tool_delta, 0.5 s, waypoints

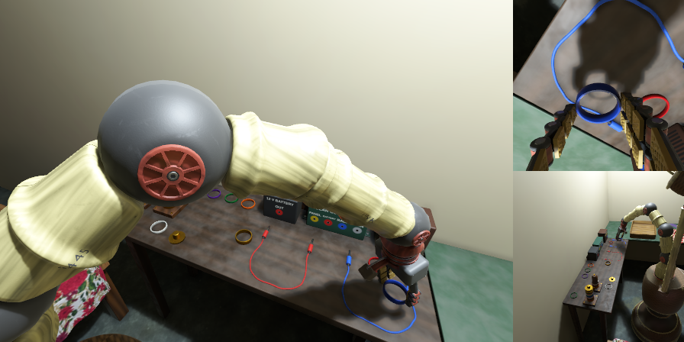R 351 562 339, 33 94 12, -35 0 94, 58. Camera 630, -1 53 85, 100 1 0

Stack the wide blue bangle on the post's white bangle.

R604646419488500470497
